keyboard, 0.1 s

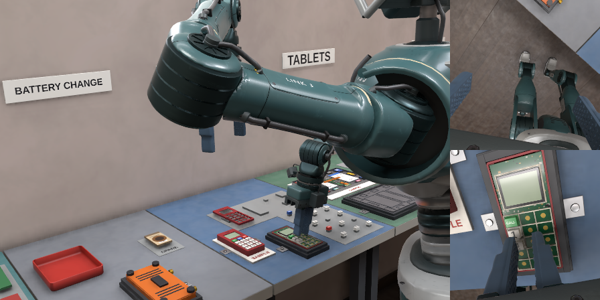R 177 531 1159, -17 99 -3, 78 15 60, 17. L -8 190 809, 1 100 0, 45 -1 89, 110. Base. Camera 1401, -1 26 97, 100 4 0

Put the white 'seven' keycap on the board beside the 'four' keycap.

R> d4 w21 l1 z4
